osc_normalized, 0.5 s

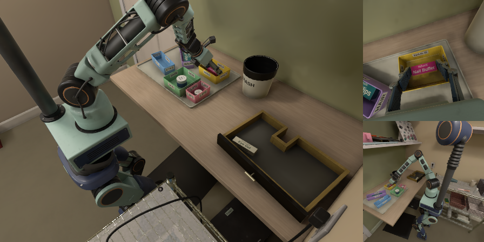R 640 0 41, 59 -3 -81, -5 -100 1, 80. Base. Camera -81 -650 712, 41 54 -73, 75 -65 -7

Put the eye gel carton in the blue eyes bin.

[-0.009, -0.015, 0.271, 0.000, 0.000, 0.000, -0.15, 0.000, 0.000, 0.000]
